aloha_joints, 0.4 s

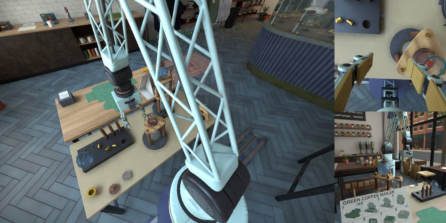R joints -5 27 137 -5 16 15, 535 36 1040, -1 -2 -100, -8 -100 2, 84. Torso joints 234. Base. Camera 42 162 1661, 53 -40 -75, -60 -80 0
[-0.087, 0.477, 2.391, -0.086, 0.284, 0.255, 0.48, 0.234, 0.000, 0.000, 0.000]

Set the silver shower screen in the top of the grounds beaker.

[-0.230, 0.577, 2.464, 0.021, 0.099, 0.127, 0.48, 0.234, 0.000, 0.000, 0.000]
